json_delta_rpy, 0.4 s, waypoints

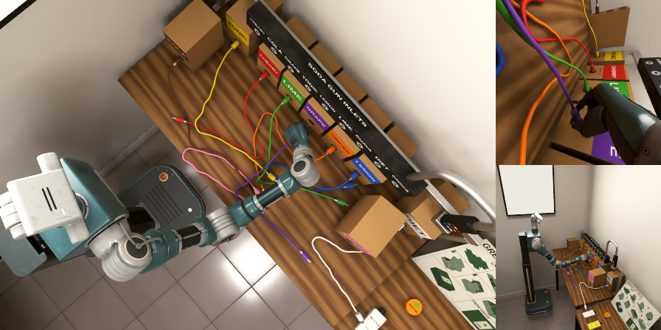R 696 -187 59, 68 4 -73, -5 100 1, 4, tips 15 34 124, 17 61 125, 7 45 62, -10 43 56, -22 42 51. Base. Camera 390 -239 1338, 6 6 -100, 77 -63 1

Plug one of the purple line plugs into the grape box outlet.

{"arm": {"position": {"x": 15.0, "y": -0.3, "z": -4.4}, "rotation": {"roll": 0.0, "pitch": 0.8, "yaw": 0.0}, "grip": 0.00, "thumb": {"thumb_x": 1.9, "thumb_y": 14.6, "thumb_z": -5.0}, "index": {"index_x": 1.8, "index_y": -15.4, "index_z": -5.3}, "middle": {"middle_x": 0.0, "middle_y": 0.0, "middle_z": 0.1}, "ring": {"ring_x": -0.2, "ring_y": 0.1, "ring_z": -0.1}, "little": {"little_x": 0.5, "little_y": 0.0, "little_z": 0.1}}}
